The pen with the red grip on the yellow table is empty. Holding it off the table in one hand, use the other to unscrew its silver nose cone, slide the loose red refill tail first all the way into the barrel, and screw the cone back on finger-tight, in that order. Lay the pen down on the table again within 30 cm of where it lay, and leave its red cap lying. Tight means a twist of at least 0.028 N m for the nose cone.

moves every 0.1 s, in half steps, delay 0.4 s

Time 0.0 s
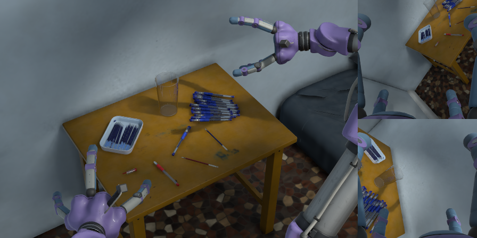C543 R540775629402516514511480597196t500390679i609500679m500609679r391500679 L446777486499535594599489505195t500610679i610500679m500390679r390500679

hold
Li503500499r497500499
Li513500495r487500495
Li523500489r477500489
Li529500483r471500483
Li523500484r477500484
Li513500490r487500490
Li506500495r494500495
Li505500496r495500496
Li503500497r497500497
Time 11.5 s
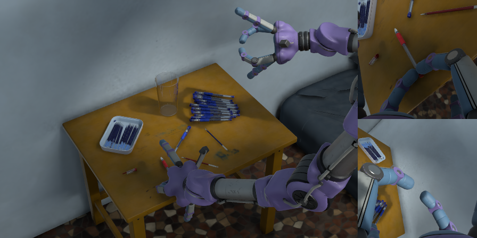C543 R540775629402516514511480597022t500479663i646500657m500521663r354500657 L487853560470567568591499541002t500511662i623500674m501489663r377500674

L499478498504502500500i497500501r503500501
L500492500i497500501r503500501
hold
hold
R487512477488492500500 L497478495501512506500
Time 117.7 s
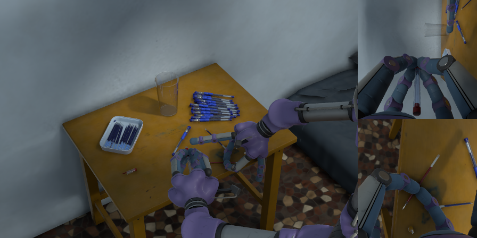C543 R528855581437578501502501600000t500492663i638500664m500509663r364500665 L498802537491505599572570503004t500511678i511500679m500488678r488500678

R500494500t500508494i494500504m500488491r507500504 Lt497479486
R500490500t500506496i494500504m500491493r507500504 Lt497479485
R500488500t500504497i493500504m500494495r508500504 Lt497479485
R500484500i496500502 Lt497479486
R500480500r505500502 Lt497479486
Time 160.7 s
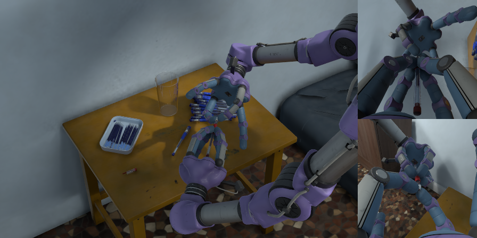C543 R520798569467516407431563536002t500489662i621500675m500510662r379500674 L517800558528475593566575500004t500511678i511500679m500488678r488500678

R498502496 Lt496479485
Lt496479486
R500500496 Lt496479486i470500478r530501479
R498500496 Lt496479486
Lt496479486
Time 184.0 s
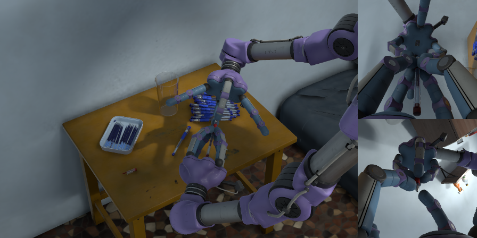C543 R519798567473523406526408470013t500484662i646500658m500516663r354500658 L517800558528475593566575500004t500511678i511500679m500488678r487500678

R500500500526478588500 Lt496479486
R500500500523482574500 Lt496479486
R502502499516486555500 Lt496479486
R500500500509492529500 Lt496479486
R498500501503498510500 Lt496479486
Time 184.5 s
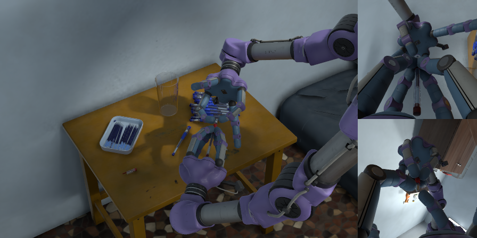C543 R519797567473523407592477468013t500484662i646500658m500516663r354500658 L517800558528475593566575500004t500511678i511500679m500488678r487500678

Lt496479486
Lt496479486
R500500500t500504500m500496500 Lt496479486
Rm500495500 Lt496479486
Rt500504500 Lt496479486
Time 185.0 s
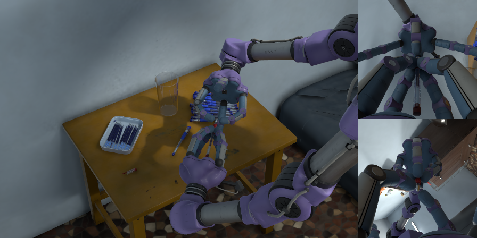C543 R519798567473524407596505473013t500484662i646500658m500516663r354500658 L517800558528475593566575500004t500511678i511500679m500488678r487500678

Rt500504500m500495500 Lt496479486
Rt500504500m500495500 Lt496479486
Rt500499500m500499500 Lt496479486
Rt500501498i499500501m500497497r501500501 Lt496479486
Rt500503496i493500506m500494494r505500504 Lt496479486
R500500500499500498500t500505496m500493494r509500508 Lt496479486
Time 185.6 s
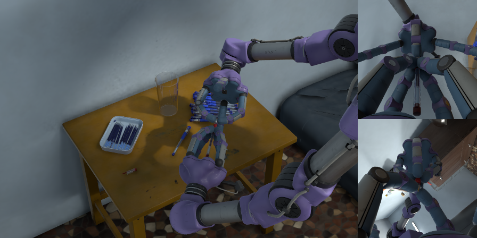C543 R519798567473524407596504473003t500489663i646500658m500511663r354500658 L517800558528475593566575500004t500511678i511500679m500488678r487500678

R500500500494504481500t500504497i492500506m500494495 Lt496479486r530501479
R500500500489510458500i492500506r508500506 Lt496479486
R500500500480516435500i492500506r508500506 Lt496479486
R500500500475522418500i492500505r508500506 Lt496479486
R500500500473524410500i492500505r508500505 Lt496479486
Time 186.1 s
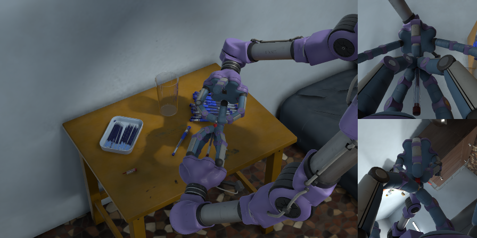C543 R519798567473524407596498472002t500489662i639500663m500510662r361500664 L517800558528475593566575500004t500511678i511500679m500488678r487500678

R502500499473524410500i492500505m500494496r504500503 Lt496479486
R500500500473522410500i492500505 Lt496479486
R500500500472522408500i491500505r502500501 Lt496479486
R500500500472522408500r500500499 Lt496479486
R500500500473522410500 Lt496479486
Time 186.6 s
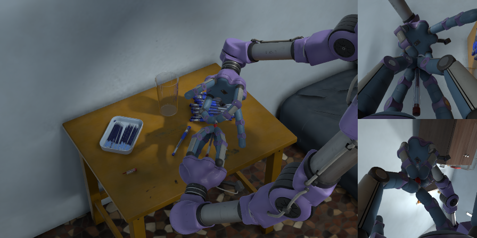C543 R519798567473524407562430464002t500489662i627500671m500510662r372500672 L517800558528475593566575500004t500511678i511500679m500488678r487500678

R500500500473524410500i497500501 Lt496479486
R499500498472524408500 Lt496479486
R502500499472522408500 Lt496479486
R500500500472522408500 Lt496479486
R500500500473522410500 Lt496479486
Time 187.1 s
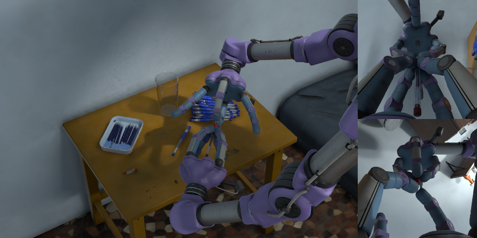C543 R519798568473524407489403479002t500489662i618500676m500510662r377500675 L517800558528475593566575500004t500511678i511500679m500488678r487500678

R499500498473524410500 Lt496479486
R499500498472524408500 Lt496479486
R502500499472522408500 Lt496479486
R500498500473522410500 Lt496478485i468500476m500529479r532500477
R500498500473524410500 Lt496478485
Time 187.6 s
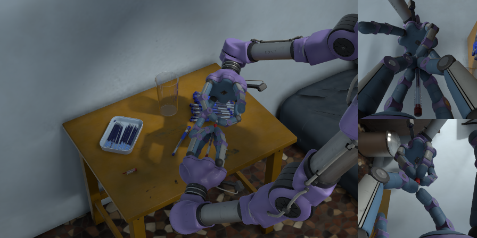C543 R519798567473524407417444510002t500489662i616500677m500510662r377500675 L517800558528475593566575500004t500511678i511500679m500488678r487500678

R500500500472524408500 Lt496478485
R500500500472522408500 Lt496478485i468501476
R499500498473522410500 Lt496478485
R499500498473524410500 Lt496478485
R500500500472524408500 Lt496478485
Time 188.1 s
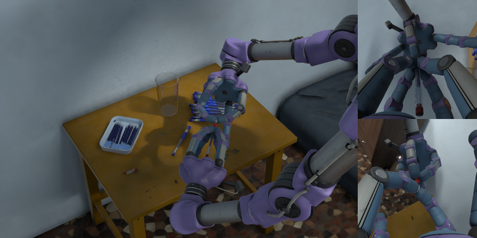C543 R519798567473524407410529534002t500489662i616500677m500510662r377500675 L517800558528475593566575500003t500511678i511500679m500488678r487500678

R500500500472524408500 Lt496477485i467501475m501531478r533500476
R500498500473524410500 Lt496477484i466501474m501531477r534500475
R500500500473524410500 Lt496477484
R499500498473522410500 Lt496477484
R499500498472522408500 Lt496477484m500531477
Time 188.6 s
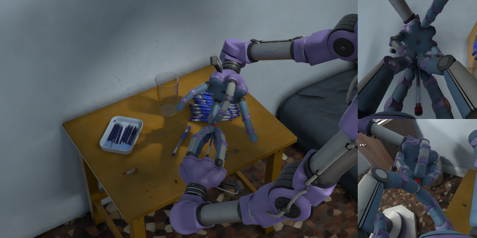C543 R519798567473524407473591531002t500489662i616500677m500510662r377500675 L517800558528475593566575500003t500511678i511500679m500488678r488500678

R500498500473524410500 Lt496477484
R500500500474524412500 Lt496477484
R500500500477520421500 Lt496477484
R499500498487510455500 Lt496477484i467500475m500530478r533500476
Lt496479486i470500478m500527481r530500479
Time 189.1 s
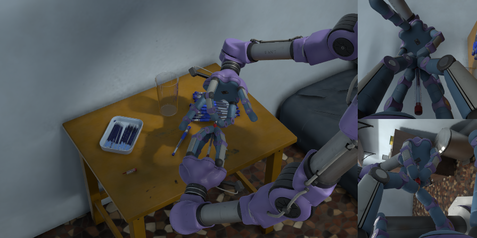C543 R519798567473524407563577501002t500489662i616500677m500510662r377500675 L517800558528475593566575500003t500511678i511500679m500488678r488500678

R500500500500500500500 Lt496479486
Lt496479486
Rt500503498i499500500m500496497r496500498 Lt496479486
Rt500501499i499500500m500499499r499500499 Lt496479486
Rt500498500i501500500m500502500r501500500 Lt496479486
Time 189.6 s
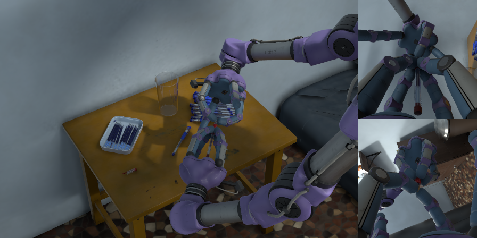C543 R519798567473524407586549488002t500489662i616500677m500510662r377500675 L517800558528475593566575500004t500511678i511500679m500488678r487500678

Rt500496500i501500500m500504500r501500501 Lt496479486i470501478
Rt500495500m500504500r504500502 Lt496479486
Rt500497500 Lt496479486
Ri513500493m500503500r489500493 Lt496479486
Rt500499501i519500489r484500490 Lt496479486
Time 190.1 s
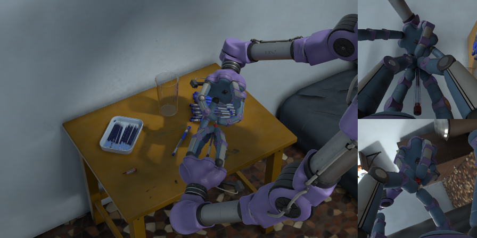C543 R519798567473524407586549488004t500488662i617500677m500511662r377500675 L517800558528475593566575500004t500511678i511500679m500488678r487500678

R500500500503498510500i523500486r485500490 Lt496479486
R500500500513490545500i516500489m500501501r490500493 Lt496479486
R500500500522480577500i511500492r492500494 Lt496479486
R500500500527476590500r492500493 Lt496479486
R500500500527478590500i503500497 Lt496479486
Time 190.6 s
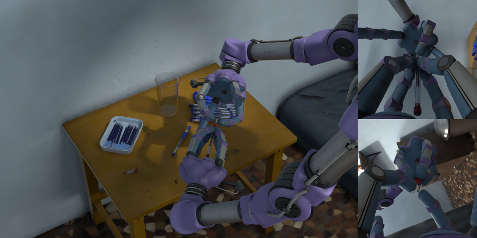C543 R519798567473524407585552489013t500484662i634500667m500516662r366500667 L517800558528475593566575500004t500511678i511500679m500488678r487500678

R502500499527478590500r495500496 Lt496479486
R500500500528476592500i503500497 Lt496479486
R498500501528476592500i504500496 Lt496479486
R500500500527476590500 Lt496479486
R500500500522480577500 Lt496479486
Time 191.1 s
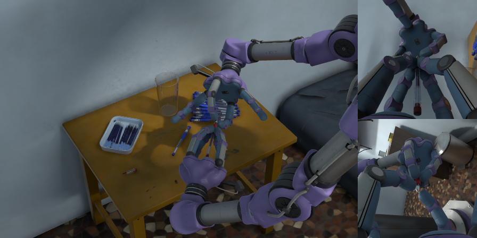C543 R519798567473524407531594515014t500483663i643500660m500517663r356500660 L517800558528475593566575500004t500511678i511500679m500488678r487500678

R500500500515486551500i505500496 Lt496479486
R500500500507494526500 Lt496479486
R500500500503498510500i503500497 Lt496479486
Lt496479486
Lt496479486r530501479
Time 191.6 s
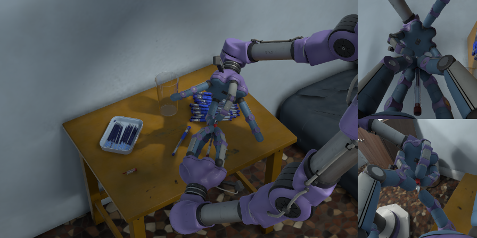C543 R519798567473524407450580534014t500483663i644500660m500517663r354500658 L517800558528475593566575500004t500511678i511500679m500488678r487500678

Lt496479486
R500500500504496516500 Lt496479486
R500500500516486553500 Lt496479486
R500500500524480581500 Lt496479486
R500500500527478590500 Lt496479486m501527481
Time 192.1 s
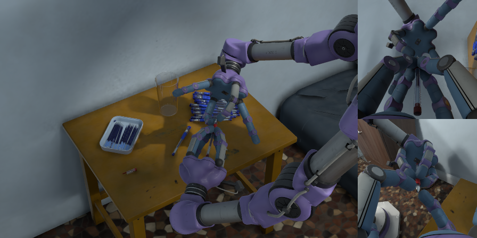C543 R519798567473524407447577535014t500483663i646500657m500517663r354500658 L517800558528475593566575500004t500511678i511500679m500488678r487500678

R500500500528476592500 Lt496479486
R498500501528476592500 Lt496479486
R498500501527478590500 Lt496479486
R500500500527478590500 Lt496479486
R502500499527476590500 Lt496479486
